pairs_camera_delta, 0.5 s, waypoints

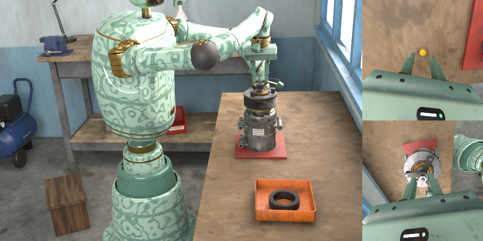R 284 -151 1594, 6 92 39, -99 2 13, 32. L 333 -29 1882, 8 91 40, -54 37 -75, 38. Base. Camera 797, -7 -91 -40

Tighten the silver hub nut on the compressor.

R: position x=+0 y=+1 z=+0 rotation rx=-4.2 ry=-59.6 rz=-25.6 | L: position x=+0 y=+0 z=+0 | base forward=+0 left=+0 turn_left=+0.0
